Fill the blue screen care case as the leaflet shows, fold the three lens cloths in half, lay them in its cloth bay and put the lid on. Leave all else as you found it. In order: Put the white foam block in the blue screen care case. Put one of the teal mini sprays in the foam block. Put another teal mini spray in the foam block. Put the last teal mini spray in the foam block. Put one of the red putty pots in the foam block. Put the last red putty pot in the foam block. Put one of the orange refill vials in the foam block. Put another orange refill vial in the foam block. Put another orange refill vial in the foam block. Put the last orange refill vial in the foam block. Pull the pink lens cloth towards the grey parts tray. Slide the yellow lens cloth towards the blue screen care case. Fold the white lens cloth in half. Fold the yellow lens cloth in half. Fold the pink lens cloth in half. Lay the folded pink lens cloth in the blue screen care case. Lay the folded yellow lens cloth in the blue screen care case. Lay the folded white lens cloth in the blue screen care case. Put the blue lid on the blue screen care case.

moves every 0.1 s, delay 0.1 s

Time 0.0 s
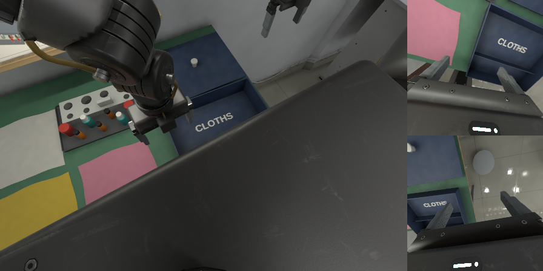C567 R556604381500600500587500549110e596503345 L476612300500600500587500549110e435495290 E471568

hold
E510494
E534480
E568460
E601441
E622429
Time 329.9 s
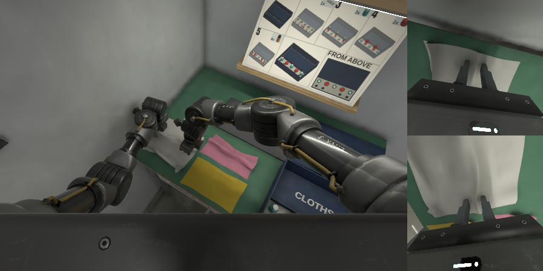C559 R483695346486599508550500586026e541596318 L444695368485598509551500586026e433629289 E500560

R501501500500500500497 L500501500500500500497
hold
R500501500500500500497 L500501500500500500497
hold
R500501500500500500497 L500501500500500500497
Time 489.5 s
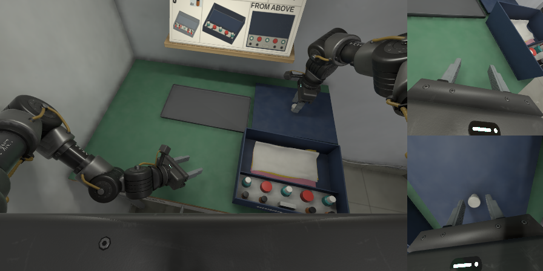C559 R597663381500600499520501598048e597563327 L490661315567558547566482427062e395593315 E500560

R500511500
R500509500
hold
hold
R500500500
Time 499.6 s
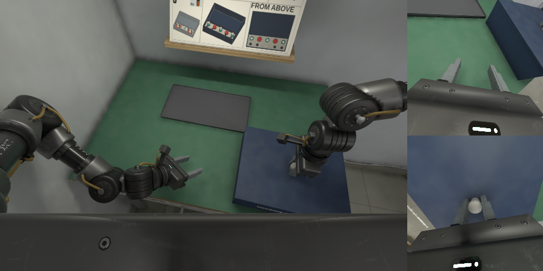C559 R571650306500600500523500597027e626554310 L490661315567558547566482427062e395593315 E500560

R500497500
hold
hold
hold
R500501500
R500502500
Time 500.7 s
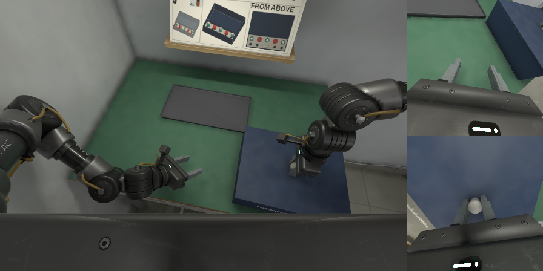C559 R571650306500600500523500597027e626555310 L490661315567558547566482427062e395593315 E500560

R500507500
R500508500
R500509500
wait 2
R500507500
R500505500
R500502500
R500501500
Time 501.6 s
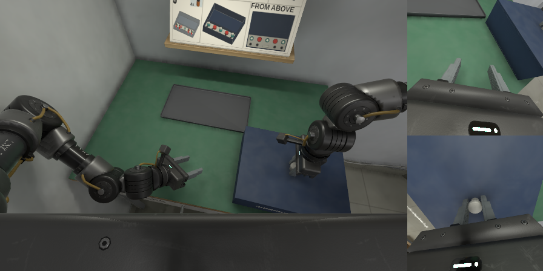C559 R571650307500600500523500597027e626555310 L490661315567558547566482427062e396593315 E500560

R500500500
hold
hold
R500501500500500500533
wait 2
R500501499
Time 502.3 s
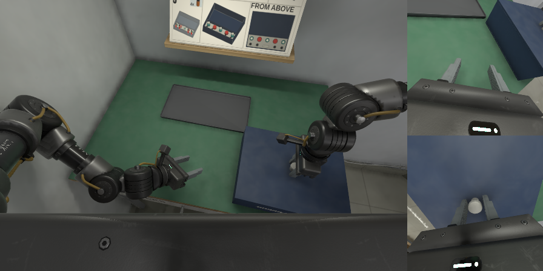C559 R571650306500600500523500597041e626555310 L490661315567558547566482427062e395593315 E500560

hold
hold
R500501500
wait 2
R500496500
R500490500
R500484501
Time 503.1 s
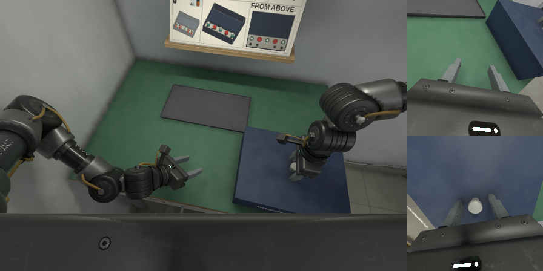C559 R571650306500600500523500597060e626555310 L490661315567558547566482427062e395593315 E500560

R500482500
R501482501
R502483502500500500505
R508485508
R513487513499500500506e511485489
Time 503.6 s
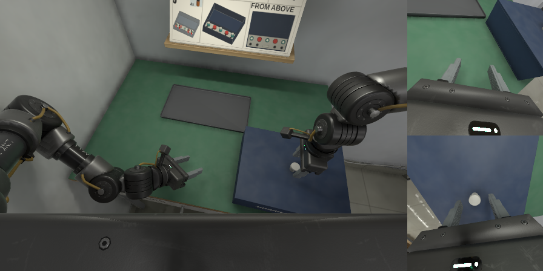C559 R572642307500600500523500597063e627548310 L490661315567558547566482427062e395593315 E500560

R517488518e516484485
R519488520500500500505
R520487521
R519487521500500500504
R519487520
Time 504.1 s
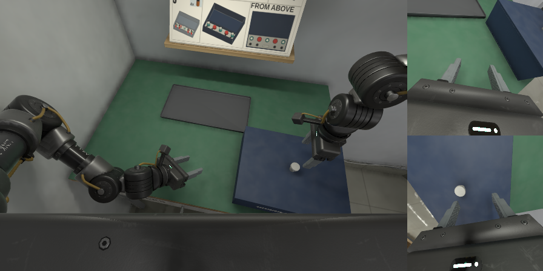C559 R579636314500600500523500597074e633542303 L490661315567558547566482427062e395593315 E500560

R517488518
R514490515
R510493511
R505497506
R502499502500500500503
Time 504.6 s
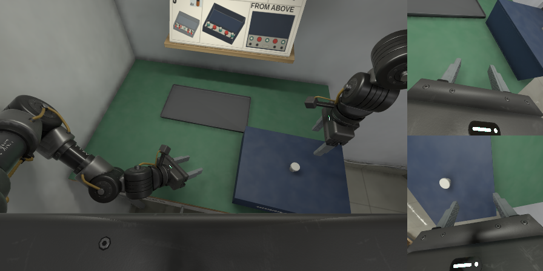C559 R586631322499600499523501597078e637539298 L490661315567558547566482427062e395593315 E500560

hold
R500500500
hold
hold
hold
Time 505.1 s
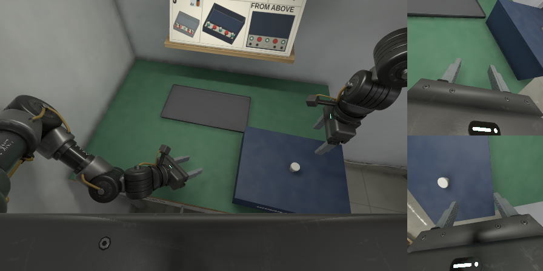C559 R587631323499600499523501597081e637539298 L490661315567558547566482427062e395593315 E500560

hold
hold
hold
hold
hold
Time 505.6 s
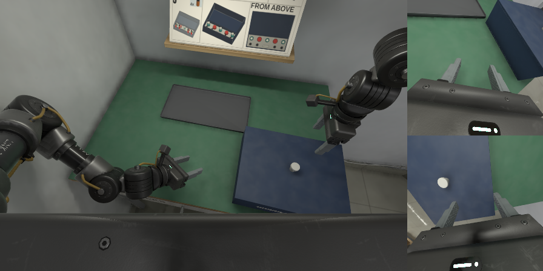C559 R587631323499600499523501597081e637539298 L490661315567558547566482427062e395593315 E500560

done
